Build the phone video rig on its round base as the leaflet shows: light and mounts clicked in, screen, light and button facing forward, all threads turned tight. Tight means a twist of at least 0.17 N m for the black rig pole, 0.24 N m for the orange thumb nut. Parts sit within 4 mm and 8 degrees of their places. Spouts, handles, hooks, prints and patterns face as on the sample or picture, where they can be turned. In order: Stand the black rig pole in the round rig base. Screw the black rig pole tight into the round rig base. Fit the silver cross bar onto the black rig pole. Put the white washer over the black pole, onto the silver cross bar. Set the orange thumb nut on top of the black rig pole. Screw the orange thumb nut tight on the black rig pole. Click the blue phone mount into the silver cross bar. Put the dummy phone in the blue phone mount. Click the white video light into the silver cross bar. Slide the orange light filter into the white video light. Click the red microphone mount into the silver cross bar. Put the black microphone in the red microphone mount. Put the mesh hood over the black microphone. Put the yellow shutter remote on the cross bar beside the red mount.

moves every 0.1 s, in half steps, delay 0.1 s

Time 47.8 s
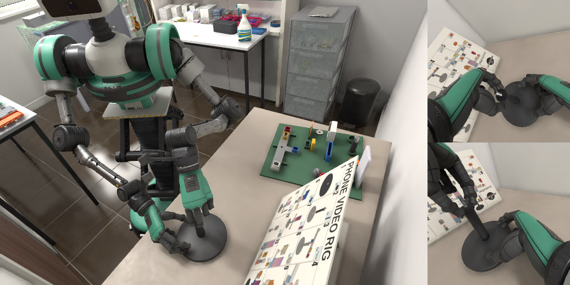C543 R459673337582558497503490401072t516504624i524590626m506591625r490540566l479539560e354634415 L469650338499600500489500599026t516475624i523434625m506435624r490460564l479461558e500635433

L500498498t503469489i498519494m500515494r500500497
Rt488498499 L500498498500500502500t502474491i498516495m500513495r500500497l500500498
Lr500500497l500500498
Lt502473491r500500497l500499498
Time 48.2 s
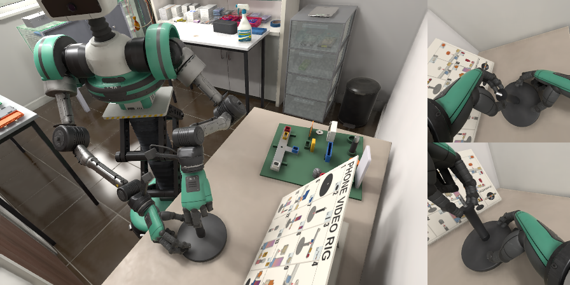C543 R459673337582558496503490401072t516504624i524590626m506591625r490540566l479539560e354634415 L469649338499600500495500600025t515475624i524434625m506435625r490460561l479461555e500635433

L500498500500514500500
L500498500500538500500r500499498l500499498
L500500498500558500500
L500500500500566500500
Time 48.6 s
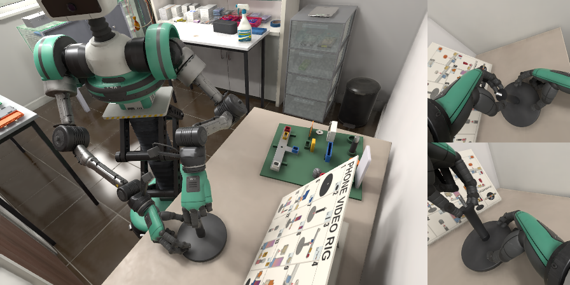C543 R459673337582557497503490401072t516504625i524590626m506591625r490540566l479539560e354634415 L469649338499600500512500599025t515475624i523434625m506435625r490460558l479459552e502633434

L500498500500566500500r499499499l500499499
L500500500500566502500t502471490i498517495
Rt488497498 L500498500500552502500t502467487i498519493m499515493r500499499
L500498500500528500500t501463485i498521492m499516493r500499499
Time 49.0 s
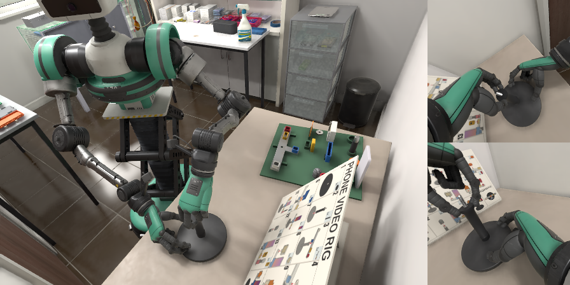C543 R459673337582558497503490401072t516504625i524590626m506591625r490540566l479539560e354634415 L469650338499600501554500584025t518474624i523433626m506435624r490459557l478458551e505630432

L498498502500510500500t500462483i498523491m500517492
L498498502t499462483r500498499
Rt489498499
L498498502500512500500
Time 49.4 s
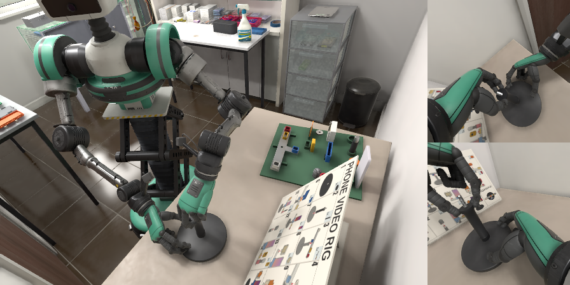C543 R459673337582558497503490401073t516503624i524590626m506591625r490540566l479539560e354634415 L470650338499600501560500580024t519474624i525434625m506436624r490457556l478458551e505629431

Rt489499499 L498498502500530500500
L498498502500534500500
Lt497462483m499516493
L498498502500508500500
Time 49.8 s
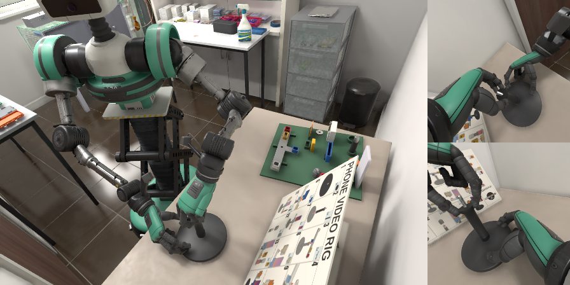C543 R459673337582558497503490401072t516503624i524590626m506591625r490540566l479539560e354634415 L470650337499600501572500569024t521474624i525434625m506436624r490457556l478458551e504628429

hold
Lt494462483
L500500502500512500500
Rt489499499 L500500502500530500500
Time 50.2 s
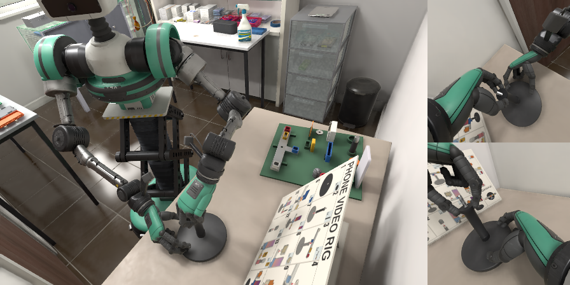C543 R459673337582558497503490401072t516503624i524590626m506591625r490540566l479539560e354634415 L469650338499600501573500568024t521474624i525434625m505437624r490457556l478458551e504628428

L500498502500534500500
L498500502502522500500t492463483
L497500503502510500500
Lt489462483m501513494
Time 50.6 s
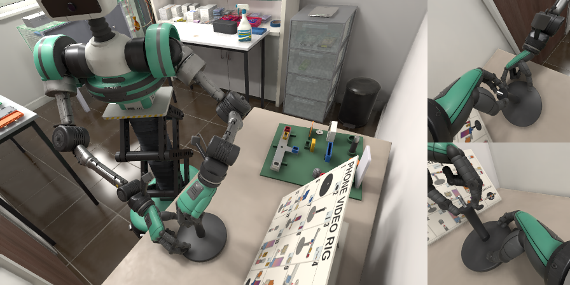C543 R459673337582558497503490401072t516503624i524590626m506591625r490540566l479539560e354634415 L470650337499600501583500555023t522474624i524433625m505438624r490457556l478458551e503627426

hold
R491504502 L499498504t495481494i498512497m501507497
R481490502e473502494 Lt501500500i500501500m499500500
R473474502e457496489 Lt500501500i500499500m499499500
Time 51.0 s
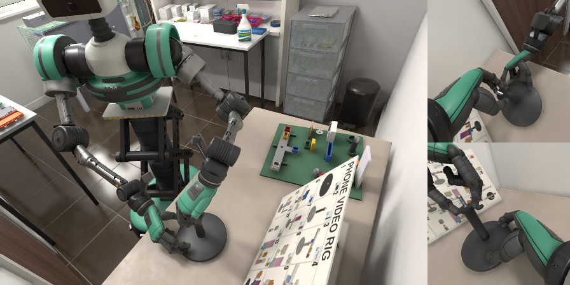C543 R458673337581558496503490401073t512503624i524590626m506591625r490540566l479539560e352634415 L470650337499600501584501555025t523474624i524432626m505437625r490457556l478458551e503627426

R469462501t493500499e454492488 L497498503t499502500i500499500m500499500
R474462505500502502500t503500501e464496496 Lt499502500i500499500m500498500
R481478510501508504500t508500501e478506506 Lt499502500i500498500m500498500
R484488515502514509500t508501501e490518516 Lt496507500i500493500m501490500r500502504l500501503
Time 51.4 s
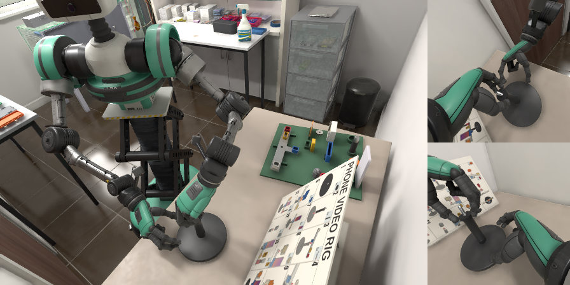C543 R452667338580560494500490401073t510503624i524590626m506591625r490540566l479539560e344634414 L469649338499600501584500554030t523477624i524430626m504434625r490457556l478458551e503627425

R482488519505522513500t505501500 Lt494511500i500488499m501482499r500501503
R477486524506526518500 L500494502t494514500i499484499m502479500r500502507l501502506
R474484525508530518500t501500500 L500482502t496516500i499483499m501482500r500501504
R474484525510530519500 L500470500t498517500i500483500m501484501r500500504l500500503
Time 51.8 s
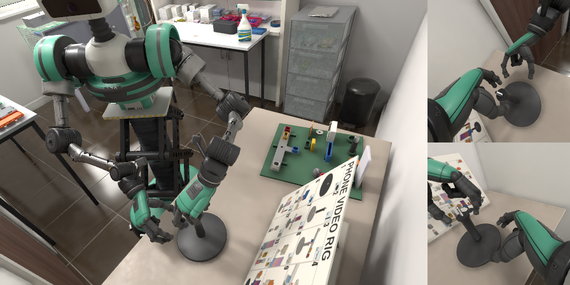C543 R448664342571568484484493402072t514504624i524590626m506591625r490540566l479539560e344639418 L469648338499600501584500554065t517492624i524413625m506412625r490459562l479461557e503627425

R474484525510530519500 L500464500t499517500i500484500m500485501r500500502l500500502
R474484525510530519500 L500462500t499514499m500487500r500500502l500500502
R477484524513530517500e519498498 L500460500i500494500
R481486521511524515500 L505466505500496500500i500497499r500501501
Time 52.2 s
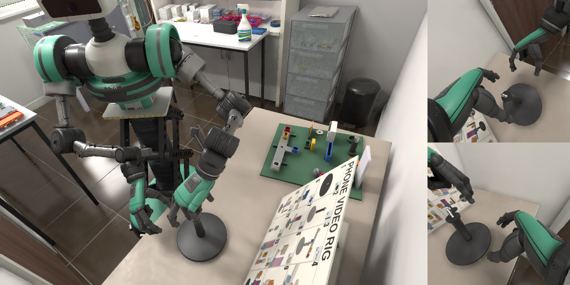C543 R442662346558577475464498407072t515503624i524590626m506591625r490540566l479539560e347640420 L469640338499600501584500554096t515511623i524396625m506396625r490459565l478461559e504624423

R486490515508518510500 L514480513500490500500r500501501
R492494510507510506500 L525492526500482500500
R497498505503504503500 L539494537500474500500
L549494547500466500500i500497499
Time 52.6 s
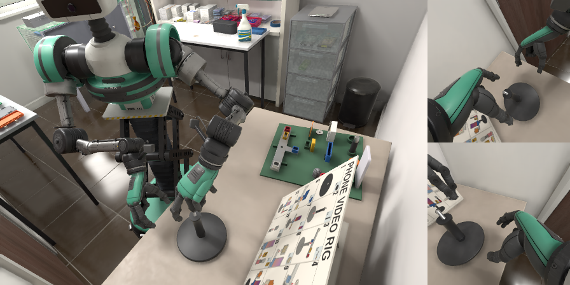C543 R439660349552581474456500410072t515503624i524590626m506591625r490540566l479539560e349639419 L474638342499600501577500563096t515511623i524398626m506395625r490460566l478461559e508624429

L552496552502462500500
L554500555502460500500
L554504555502462500500
L554508555502462500500
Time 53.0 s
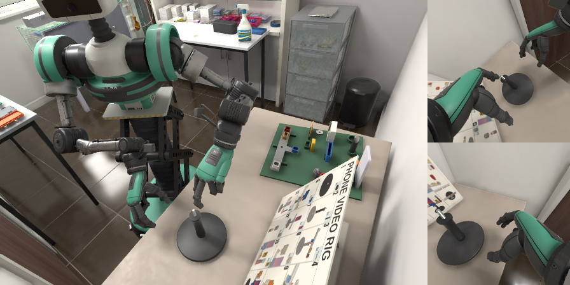C543 R439660349552581474456500410072t515503624i524590626m506591625r490540566l479539560e349639419 L485637353498600501557500582096t515512623i524397625m506395625r490460566l478461559e514625445

L554510555502462500500
L554510553502460500500
L554512553502460500500
L554516555502462500500
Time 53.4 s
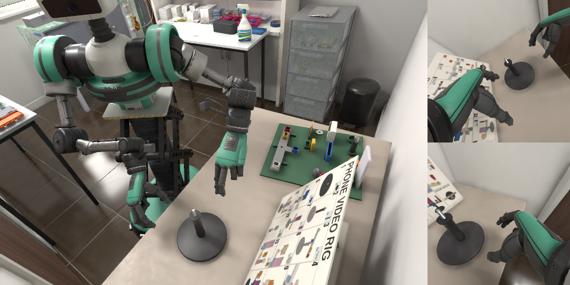C543 R439660349552581474456500410072t515503624i524590626m506591625r490540566l479539560e349639419 L496639364497600500532500595096t515512623i524397625m506395625r490460566l478461559e511631459

L554518555502462500500
L554518553504462501500
L552520552504460501500
L552522552502460500500
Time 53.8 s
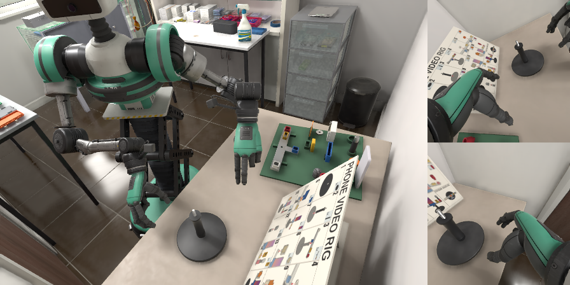C543 R439660349552581474456500410072t515503624i524590626m506591625r490540566l479539560e349639419 L507643374496600501505500600096t515512623i524397625m506395625r490460566l478461559e506636470

L552524552502460500500
L552524552502462500500
L552524552502462500500
L550524552502462500500
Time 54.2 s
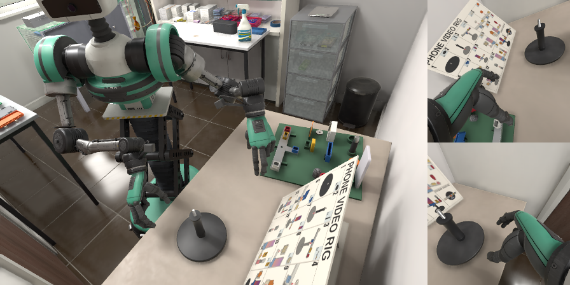C543 R439660349552581474456500410072t515503624i524590626m506591625r490540566l479539560e349639419 L518647385495600500478499597096t515512623i524397625m506395625r490460566l478461559e498640479

L551526550502462500500
L551526550502460500500
L553526550500460500500
L550526552500462500500
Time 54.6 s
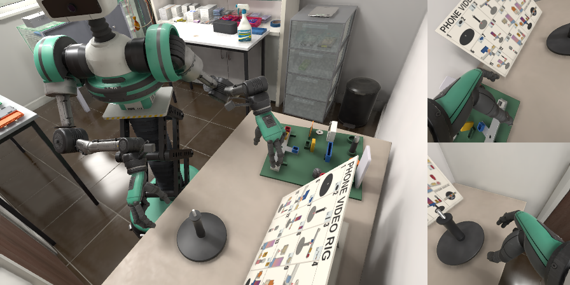C543 R439660349552581474456500410072t515503624i524590626m506591625r490540566l479539560e349639419 L529652395495600499452499587096t515512623i524397625m506395625r490460566l478461559e491643486

L550528552500462500500
L550528552502460500500
L551528550502460500500
L551528550500462500500
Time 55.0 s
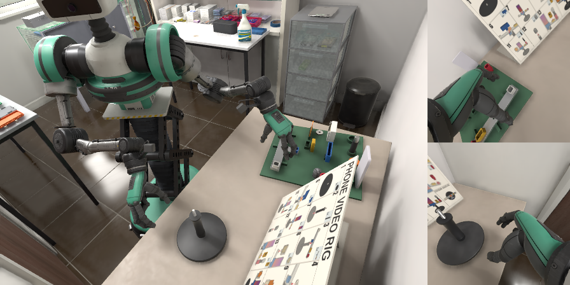C543 R439660349552581474456500410072t515503624i524590626m506591625r490540566l479539560e349639419 L539658405495600497429498571096t515512623i524397625m506395625r490460566l478461559e485645489

L551530550500462500500
L549528549500462500500
L546526545500464500500
L537522537500470500500
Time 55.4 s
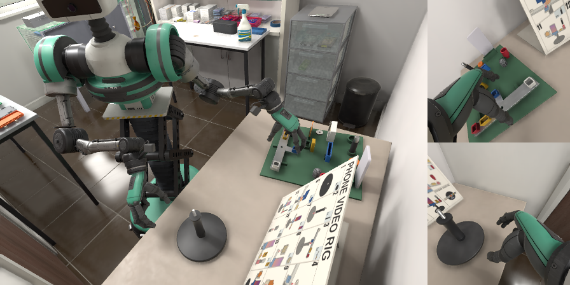C543 R439660349552581474456500410072t515503624i524590626m506591625r490540566l479539560e349639419 L549664415495600495413498550096t515512623i524397625m506395625r490460566l478461559e481647490

L525516526500480500500
L515508516500488498500
hold
hold
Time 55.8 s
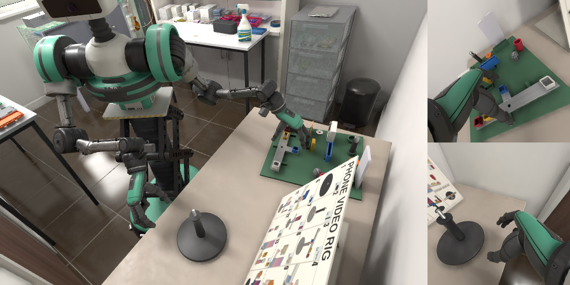C543 R439660349552581474456500410072t515503624i524590626m506591625r490540566l479539560e349639419 L553666418496600495409498541096t515512623i524397625m506395625r490460566l478461559e479647490

hold
hold
hold
L500500500
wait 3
L498514502502500502500t500496501i500504500m500505500
L498528502i500504500
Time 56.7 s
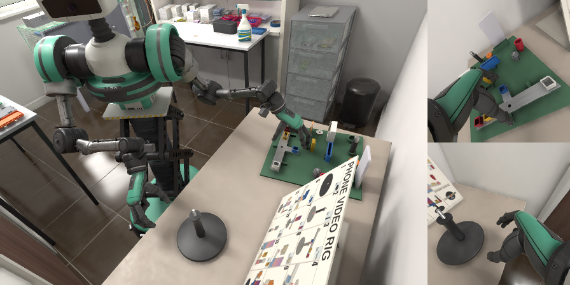C543 R439660349552581474456500410072t515503624i524590626m506591625r490540566l479539560e349639419 L553667418496600495409498541096t515511623i524398626m506396625r490460566l478461559e479647490

L498536502t500495501m500505500
L498534500t500496500m500503500
L498520500
Lt500499500i501495498
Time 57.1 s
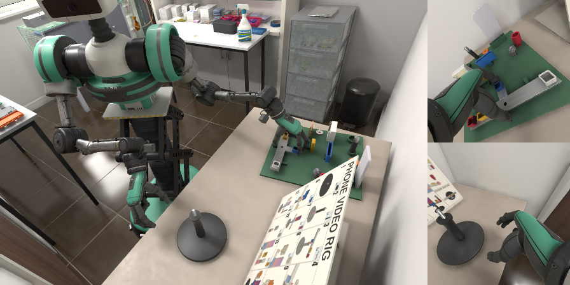C543 R439660349552581474456500410072t515503624i524590626m506591625r490540566l479539560e349639419 L553673418495600496409497541087t515505624i523404627m506401625r490460566l478461559e477648490

Lt500494502i500495499m500503501
L500500500t500501500i500497498m501500500
Lt500501500i500498498
Li500499499m500499500
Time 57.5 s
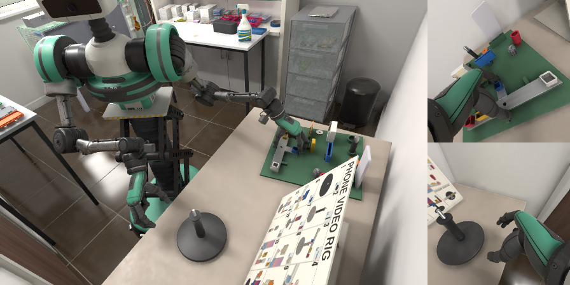C543 R439660349552581474456500410072t515503624i524590626m506591625r490540566l479539560e349639419 L553673418495600496409497541086t515504625i523404627m507402625r490460566l478461559e477648490

Li501497498
Li501496498
Li501495497
Li501493496
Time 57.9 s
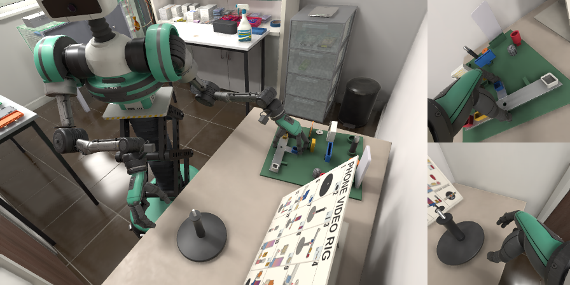C543 R439660349552581474456500410072t515503624i524590626m506591625r490540566l479539560e349639419 L553673418495600496409497541088t515505625i524403627m506402626r490460566l478461559e477648490

Li500497498
Li500499500
Li500502501
hold
